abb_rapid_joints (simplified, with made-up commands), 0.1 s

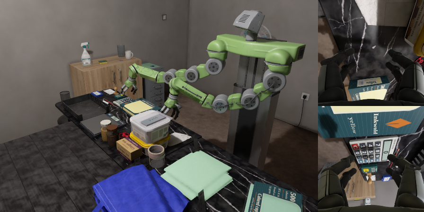R joints 65 61 3 36 144 91 92, 350 -871 102, 2 -43 -90, 100 -5 5, 78, tips 18 -47 147, 18 47 147, -18 46 147, -18 -46 147. L joints -63 38 21 55 130 129 12, 372 -338 88, 14 -14 -98, 99 -5 15, 79, tips 18 48 147, 18 -47 147, -18 -47 147, -18 47 147. Torso joints 569. Camera 1355 753 867, -58 -70 -43, -77 64 -1
T_ROB_R: MoveAbsJ [65.1,61.3,3.2,35.7,143.6,91.3,91.8], v10, fine, tool0;
T_ROB_R: g_MoveTo 77.7;
T_ROB_R: Set_thumb [18.4,-46.9,147.1];
T_ROB_R: Set_index [18.4,46.8,146.8];
T_ROB_R: Set_middle [-18.4,46.5,146.8];
T_ROB_R: Set_ring [-18.4,-46.5,146.8];
T_ROB_L: MoveAbsJ [-63.0,37.9,20.7,55.3,129.7,129.1,11.8], v10, fine, tool0;
T_ROB_L: g_MoveTo 79.4;
T_ROB_L: Set_thumb [18.4,48.0,146.7];
T_ROB_L: Set_index [18.4,-47.3,146.6];
T_ROB_L: Set_middle [-18.4,-47.4,146.5];
T_ROB_L: Set_ring [-18.4,47.3,146.7];
Set_torso [568.6];

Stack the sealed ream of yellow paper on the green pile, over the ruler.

T_ROB_R: MoveAbsJ [64.8,61.2,2.0,35.2,143.8,89.2,93.1], v60, fine, tool0;
T_ROB_R: g_MoveTo 78.0;
T_ROB_R: Set_thumb [18.4,-47.4,147.1];
T_ROB_R: Set_index [18.4,47.1,146.4];
T_ROB_R: Set_middle [-18.4,46.8,146.4];
T_ROB_R: Set_ring [-18.4,-46.8,146.4];
T_ROB_L: MoveAbsJ [-63.0,37.9,20.6,55.2,129.7,129.0,11.8], v10, fine, tool0;
T_ROB_L: g_MoveTo 79.6;
T_ROB_L: Set_thumb [18.4,48.0,146.8];
T_ROB_L: Set_index [18.4,-46.8,146.6];
T_ROB_L: Set_middle [-18.4,-47.7,146.5];
T_ROB_L: Set_ring [-18.4,47.6,146.7];
